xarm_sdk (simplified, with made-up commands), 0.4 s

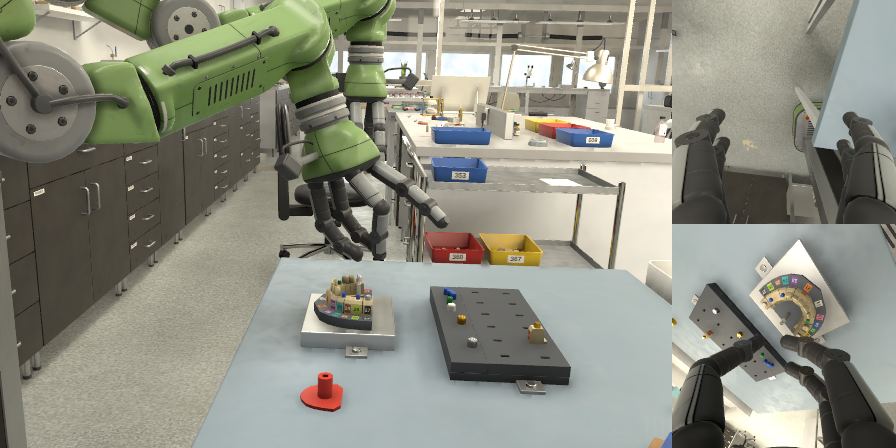R 415 -23 94, 34 -9 -94, -65 70 -30, 17, tips 18 -29 146, 18 4 144, -18 8 146, -18 -99 132. L 453 333 157, 0 0 -100, 0 -100 0, 126, tips 18 74 147, 18 -74 147, -18 -74 147, -18 74 147. Base. Camera 307 -755 298, 9 97 -24, 100 -9 2
right.set_servo_cartesian([414.5, -22.8, 94.1, -162.1, 10.5, -133.7])
right.set_gripper_position(115)
right.move_thumb(18.4, -29.0, 146.2)
right.move_index(18.4, 4.0, 144.2)
right.move_middle(-18.4, 7.9, 146.4)
right.move_ring(-18.4, -98.7, 131.8)
left.set_servo_cartesian([452.6, 332.8, 157.2, 180.0, 0.0, 0.0])
left.set_gripper_position(850)
left.move_thumb(18.4, 74.0, 146.6)
left.move_index(18.4, -74.1, 146.5)
left.move_middle(-18.4, -74.1, 146.5)
left.move_ring(-18.4, 74.1, 146.5)
base.move(0.0, 0.0, 0.0)

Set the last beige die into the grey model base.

right.set_servo_cartesian([494.6, -74.2, 92.4, -165.3, 9.9, -116.6])
right.set_gripper_position(110)
right.move_thumb(18.4, -28.9, 146.2)
right.move_index(18.4, 3.5, 143.7)
right.move_middle(-18.4, 7.8, 146.5)
left.set_servo_cartesian([453.3, 332.5, 157.0, 180.1, 0.0, 0.0])
base.move(-0.2, 0.0, 0.0)
